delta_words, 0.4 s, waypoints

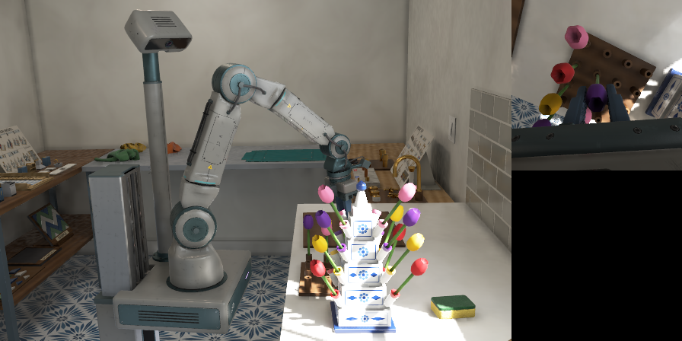R 246 504 1512, 15 99 7, 40 0 -92, 26. Base. Camera 1608, -1 23 97, 100 4 0

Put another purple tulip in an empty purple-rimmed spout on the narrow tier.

R right 31 up 80 near 36 tipnear 8 cw 6 tipleft 6 close 3 B500500500
